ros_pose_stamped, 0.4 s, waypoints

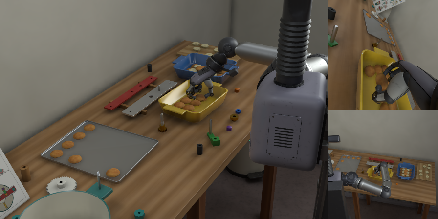R 349 -366 53, 0 0 -100, 89 45 1, 18, tips 13 17 91, 14 59 92, 6 37 56, -8 35 50. Base. Camera 17 1021 822, 27 -83 -49, -95 -30 -3
pose: {position: {x: 0.3491, y: -0.3661, z: 0.0530}, orientation: {x: 0.526, y: 0.851, z: 0.003, w: 0.000}}
gripper: {position: 0.0180}
thumb: {thumb_x: 0.0133, thumb_y: 0.0174, thumb_z: 0.0908}
index: {index_x: 0.0139, index_y: 0.0593, index_z: 0.0920}
middle: {middle_x: 0.0056, middle_y: 0.0367, middle_z: 0.0559}
ring: {ring_x: -0.0083, ring_y: 0.0349, ring_z: 0.0501}
base: {forward: 0.0000, left: 0.0000, turn_left: 0.000}

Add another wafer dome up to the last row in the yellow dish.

pose: {position: {x: 0.3522, y: -0.3645, z: 0.0094}, orientation: {x: 0.526, y: 0.851, z: 0.003, w: 0.001}}
gripper: {position: 0.0146}
thumb: {thumb_x: 0.0133, thumb_y: 0.0194, thumb_z: 0.0901}
index: {index_x: 0.0138, index_y: 0.0567, index_z: 0.0907}
middle: {middle_x: 0.0056, middle_y: 0.0367, middle_z: 0.0558}
ring: {ring_x: -0.0083, ring_y: 0.0349, ring_z: 0.0500}
